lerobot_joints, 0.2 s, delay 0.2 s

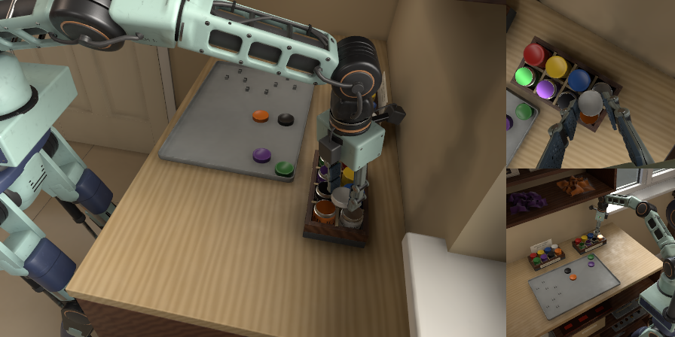R joints 23 68 39 46 -30 67 -38, 741 -72 109, 14 12 -98, 65 -76 0, 45. Torso joints 401. Base. Camera 613 -589 637, -7 72 -69, 99 12 3
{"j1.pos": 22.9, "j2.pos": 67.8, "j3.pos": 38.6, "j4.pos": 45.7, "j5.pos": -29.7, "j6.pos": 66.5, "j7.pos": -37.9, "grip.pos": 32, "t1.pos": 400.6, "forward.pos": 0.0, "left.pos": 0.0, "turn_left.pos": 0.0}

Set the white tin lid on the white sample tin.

{"j1.pos": 19.4, "j2.pos": 74.5, "j3.pos": 37.9, "j4.pos": 32.1, "j5.pos": -29.9, "j6.pos": 71.0, "j7.pos": -42.0, "grip.pos": 26, "t1.pos": 400.6, "forward.pos": 0.0, "left.pos": 0.0, "turn_left.pos": 0.0}
